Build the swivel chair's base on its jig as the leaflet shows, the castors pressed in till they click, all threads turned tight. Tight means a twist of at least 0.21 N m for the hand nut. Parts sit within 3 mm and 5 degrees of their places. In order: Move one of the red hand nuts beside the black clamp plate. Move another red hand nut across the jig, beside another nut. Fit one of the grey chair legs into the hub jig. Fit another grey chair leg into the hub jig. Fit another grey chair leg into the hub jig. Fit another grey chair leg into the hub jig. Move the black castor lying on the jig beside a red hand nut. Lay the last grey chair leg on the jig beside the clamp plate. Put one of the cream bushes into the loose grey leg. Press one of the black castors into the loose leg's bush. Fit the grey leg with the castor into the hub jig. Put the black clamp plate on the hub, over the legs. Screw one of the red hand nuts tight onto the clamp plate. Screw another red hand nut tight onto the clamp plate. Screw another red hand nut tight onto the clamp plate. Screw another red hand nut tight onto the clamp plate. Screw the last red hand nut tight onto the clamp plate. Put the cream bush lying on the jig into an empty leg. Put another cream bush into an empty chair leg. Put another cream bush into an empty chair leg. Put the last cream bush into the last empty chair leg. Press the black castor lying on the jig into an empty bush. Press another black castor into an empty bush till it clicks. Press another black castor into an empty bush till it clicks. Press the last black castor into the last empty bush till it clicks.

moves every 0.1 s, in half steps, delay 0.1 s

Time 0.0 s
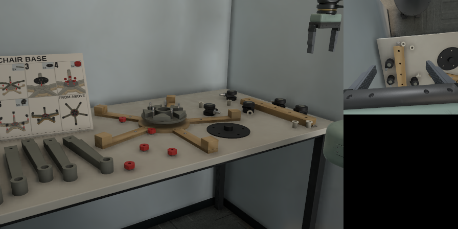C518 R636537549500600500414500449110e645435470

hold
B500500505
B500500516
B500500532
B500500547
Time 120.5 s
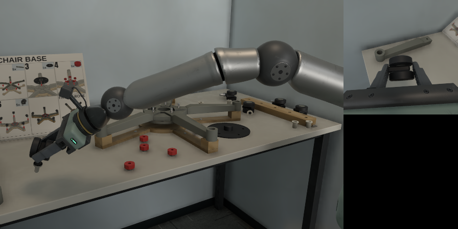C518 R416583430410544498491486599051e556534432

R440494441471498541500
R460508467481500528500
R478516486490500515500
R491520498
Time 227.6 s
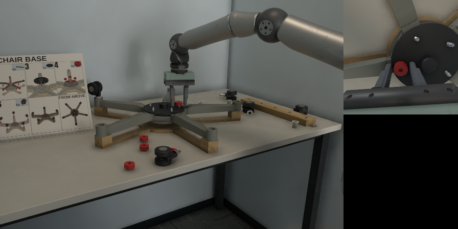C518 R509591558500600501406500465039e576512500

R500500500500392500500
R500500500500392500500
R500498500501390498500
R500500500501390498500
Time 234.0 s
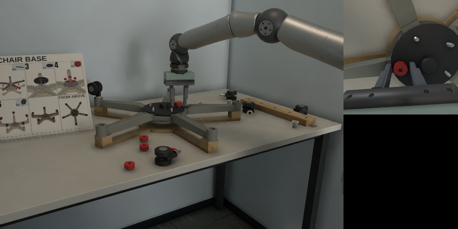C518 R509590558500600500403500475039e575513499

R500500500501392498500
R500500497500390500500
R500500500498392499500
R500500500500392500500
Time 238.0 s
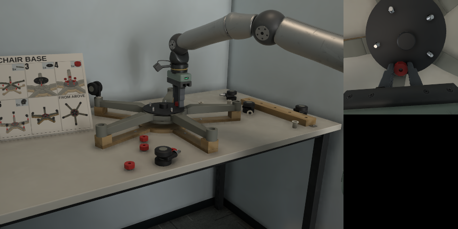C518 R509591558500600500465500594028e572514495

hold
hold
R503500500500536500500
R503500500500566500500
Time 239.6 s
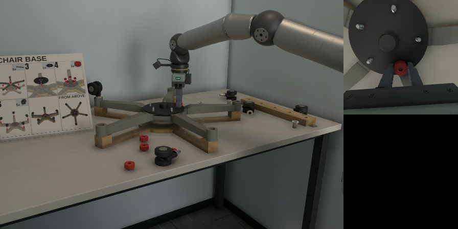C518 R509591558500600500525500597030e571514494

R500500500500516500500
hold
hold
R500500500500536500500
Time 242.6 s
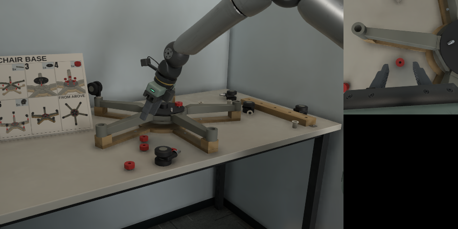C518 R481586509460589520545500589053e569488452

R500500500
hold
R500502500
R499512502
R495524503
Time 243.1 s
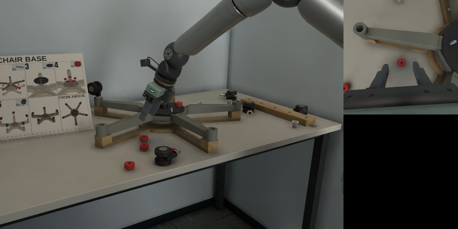C518 R481587509460589520545500589053e569488453

R490544505500502500500
R488558505e472544499
R488562505
R489556504
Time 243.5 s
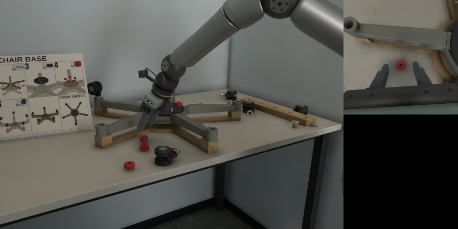C518 R479599510460589520546500589053e564497453

R493544505
R496534502
R496522502
R497514503
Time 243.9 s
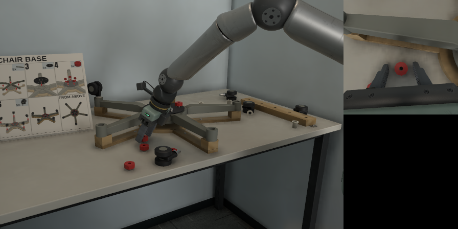C518 R478606511460589520546500589053e561502455

hold
hold
R500500500500502500460
R500500500500502500460
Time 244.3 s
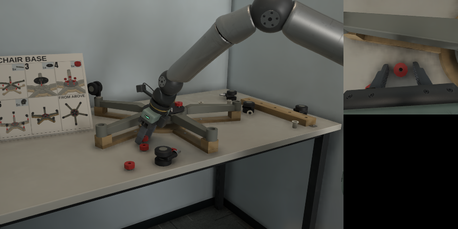C518 R477607511460589521546500589045e561503455

R500500500500500500460
R500498500500500500490
R500500500500500500490
R500500500500500500490
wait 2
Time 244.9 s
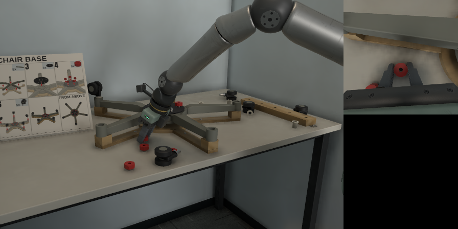C518 R477607511460589521546500589029e561503455

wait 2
R500490500
R502476501
R501452508
R501434517
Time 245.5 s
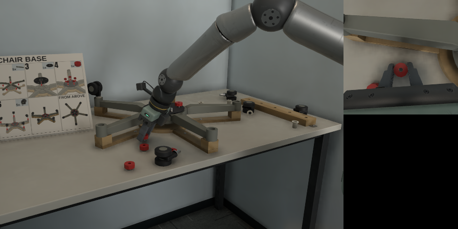C518 R478603511460589521546500589029e562500455

R501416533
R503410548
R504424571500502500500
R506446588
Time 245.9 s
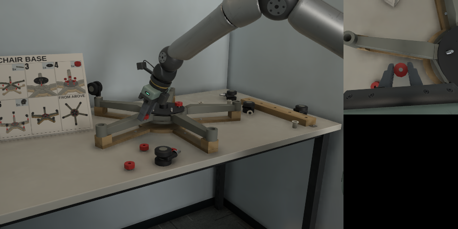C518 R478585520460589521547500589029e566494458

R505472603500502500500
R506490614500502500500
R506502617500502500500
R507506610
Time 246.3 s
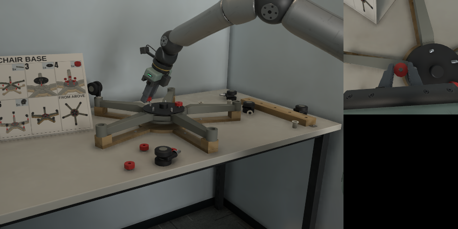C518 R479580544461590521548500588029e566503474

R506514588502502501500
R504522562
R501522533
R501518511
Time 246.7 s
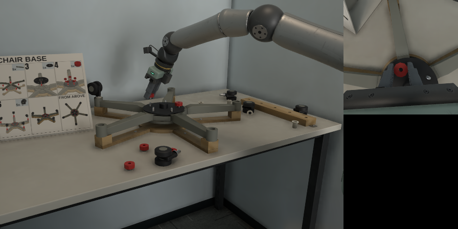C518 R481583561461589522549500587029e566513486

R500510500500502500500
hold
hold
R499500502
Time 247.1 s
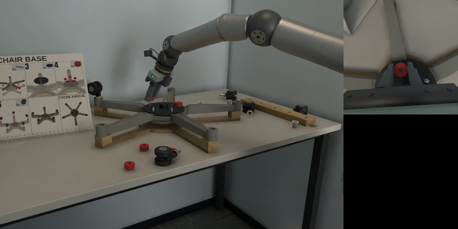C518 R481585561461589522550500587029e566514486

hold
R499504502
R500506500
R502510501
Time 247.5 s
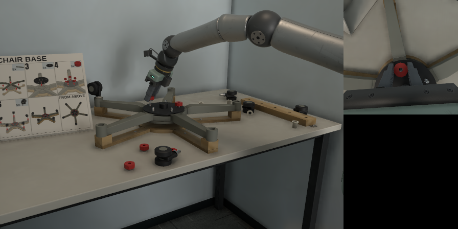C518 R480586561461589522550500587029e566515486

R500512500
R500514500
R500512500
R500508500
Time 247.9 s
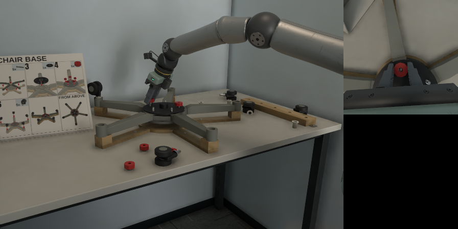C518 R480588562461589523550500587029e566516486

R500506500
hold
hold
R500502500500500500510
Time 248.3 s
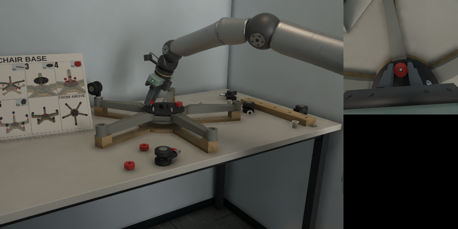C518 R480589562461589523550500587029e566516486

hold
hold
hold
R500500500498500496500
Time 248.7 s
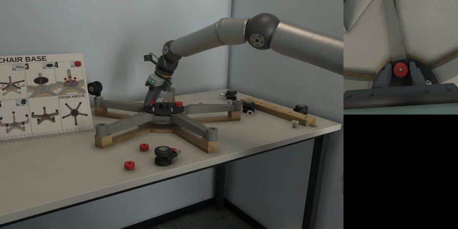C518 R480590562461589522550500587039e566516486

R501498498495500485500
R503500500493500481500
R503502500495500482500
R504500498496502489500
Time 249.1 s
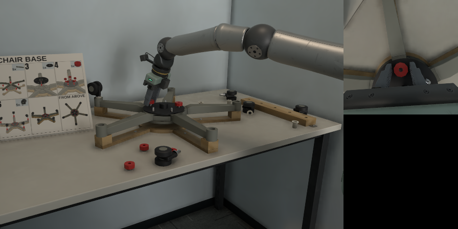C518 R481589561473594519550497587039e566527492

R503500497497500495500
hold
R502502501500500500500
hold
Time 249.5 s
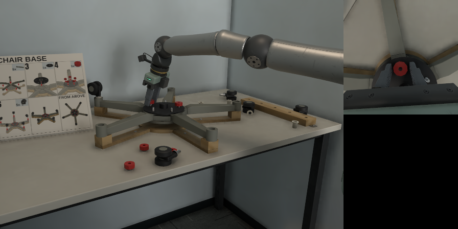C518 R481589561475595518550497587039e566530494

hold
hold
hold
R499500502512458492500
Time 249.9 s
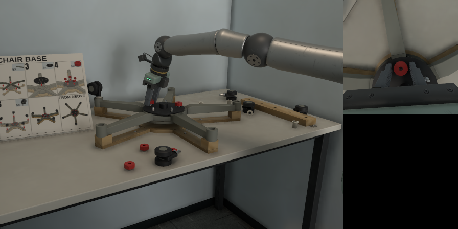C518 R481589561475595518550497587039e566530493

R499500502523416483500
R500502500526402480500
R500502500526400480500
R500498500526400483500
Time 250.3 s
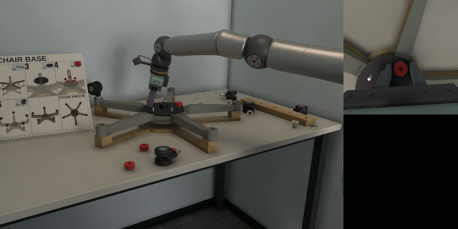C518 R481589561475595518481477595039e567531495

R502500501526400483500
R502500501526400480500
R500502500526400480500
R500502500526402483500
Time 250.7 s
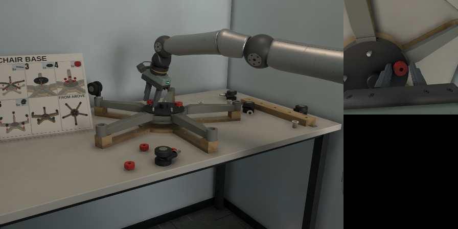C518 R481589561475595518418470548039e567531495

R500500500527402481500
R500502500527400481500
R500500500526400480500
R502500501526400480500
